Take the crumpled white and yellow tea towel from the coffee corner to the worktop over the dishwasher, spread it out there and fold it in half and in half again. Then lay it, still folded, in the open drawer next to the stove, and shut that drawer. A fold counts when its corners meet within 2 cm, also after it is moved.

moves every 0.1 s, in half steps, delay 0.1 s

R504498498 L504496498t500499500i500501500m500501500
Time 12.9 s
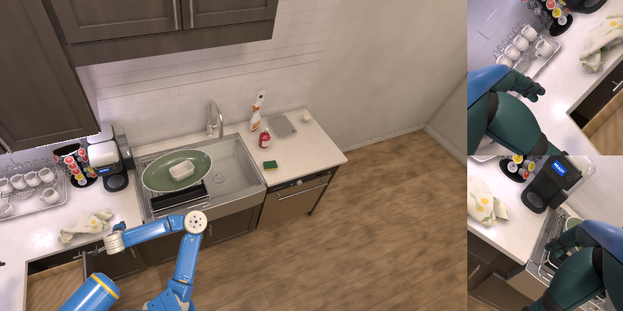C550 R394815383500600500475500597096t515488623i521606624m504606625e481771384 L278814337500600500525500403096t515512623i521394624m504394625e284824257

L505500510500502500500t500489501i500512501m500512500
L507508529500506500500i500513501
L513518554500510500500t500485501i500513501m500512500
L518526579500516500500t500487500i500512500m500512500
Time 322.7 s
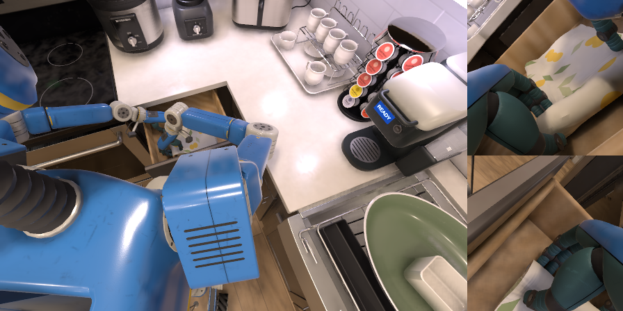C564 R435708358518598507408519466035t515522624i521572625m504572626e519639331 L424708387516598506408517466032t516474624i521427625m504428625e335626334

L504496498499500506500t500489498m500505499
L505494496499500506500t500498500i500502500
R502494497 L504494498497500505500t499502501
L502494497497500505500t499504502i500499501m500501501
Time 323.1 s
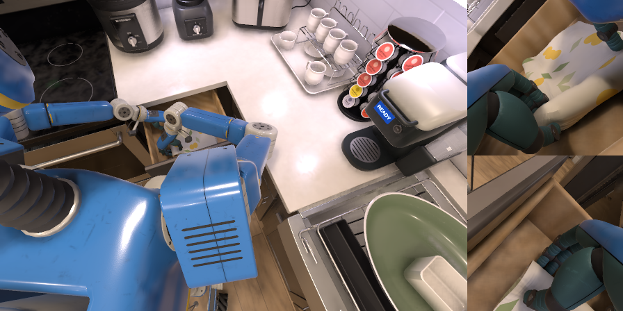C564 R434708358518598507408519466034t515522624i521571625m504572626e518639331 L423708387512599505407513466015t516463622i521434624m504433624e336624336

R499494497 L499494497499500506500t499504502i500498501m500500501e507486511
R498494499 L499492497499500506500e506482513
R497490498 L499490497499500506500m500501500e504486509
R498486496 L499486497e502488508
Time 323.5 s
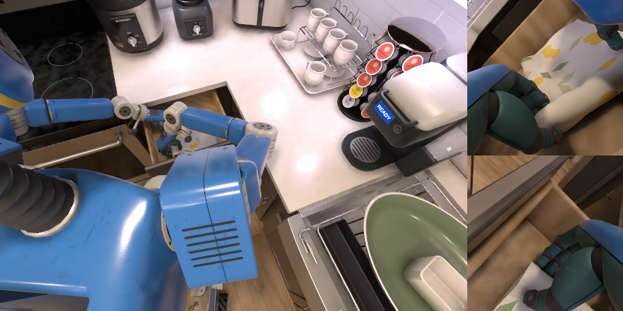C564 R434707358518598507408519466034t515522624i521571625m504572626e519639331 L423707387508600503407509465020t515468624i521432625m504433625e337621338

R496480495 L498480496499500506500e499486506
R496474495 L496472495499500506500t500501500e497484505
R495466497 L496464495499500506500e494476506
R495456497 L496456495497500505500
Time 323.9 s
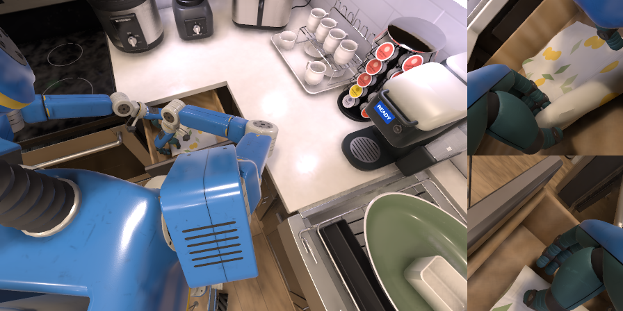C564 R433703357518598507408519466034t515522624i521571625m504572626e519638332 L422703387505600502406505465021t515469624i521432625m504434625e336618339

R498450496 L499448497497500505500
R501444498 L501442498499500506500
R503454499 L503452499500500504500
R502474497 Lt500508500i500497500m500495500
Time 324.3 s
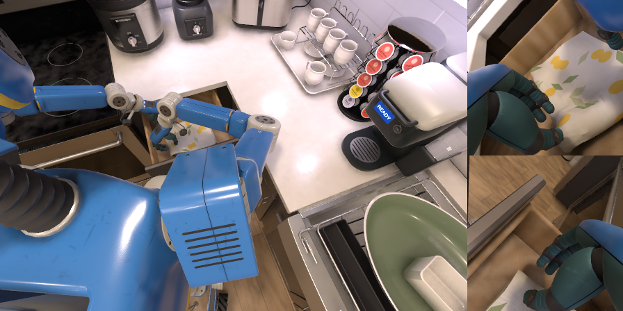C564 R432693357518598507408519466034t515522624i521571625m504572626e520634334 L422693387501600501406501465021t515469624i521432625m504434625e334612340

Lt500509500
L502498497
hold
R504496500 L502496497499500502500
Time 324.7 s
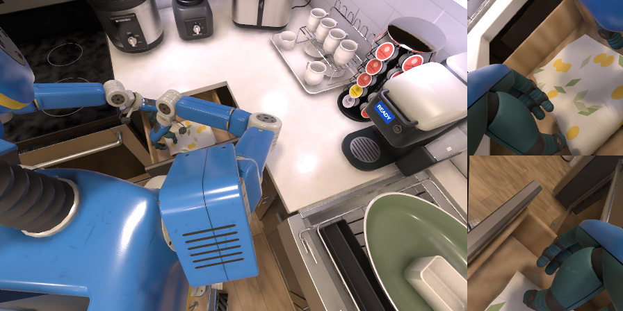C564 R433692357518598507408519466034t515522624i521571625m504572626e520633334 L422692387500600500406501465033t515477624i521429625m504429625e334610341

R516486508498500503500 L503486495497498505500
R533474518499500506500 L506474494496494510500
R555462530497500508500 L507462493496490514500
R570456539496500510500 L508454491495488516500
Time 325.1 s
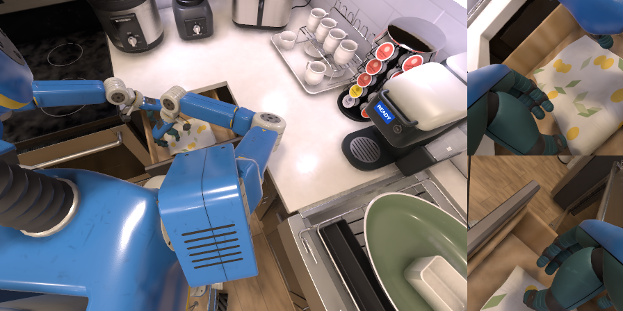C564 R436689360515599506408516466034t515522624i521571625m504572626e523632334 L422689386496600498407496463034t515478624i521429625m504429625e335608342

R579462547496502510500 L506458490493490515500
R581472551497502508500 L506466490493492515500
R582482554 L505476489495492511500
R581492555499502502500 L505482489496492510500
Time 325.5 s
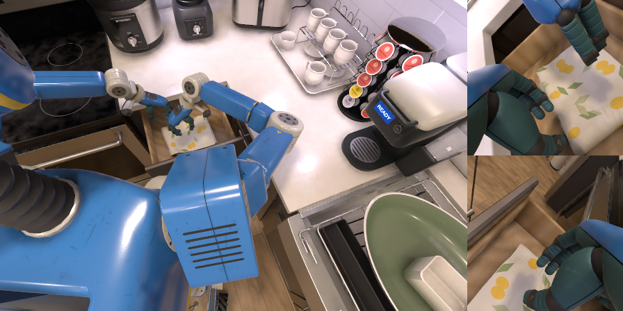C564 R452682370509600503406510466034t515522624i521571625m504572626e533628331 L423682384486599494411485457034t515478624i521429625m504429625e337603344

R580496557499502502500 L502488489496494507500
R579498554499502502500 L502488489496494507500
R579498554501502503500 L502490489497494505500
R576498552501502503500e507482504 L504488490497494505500
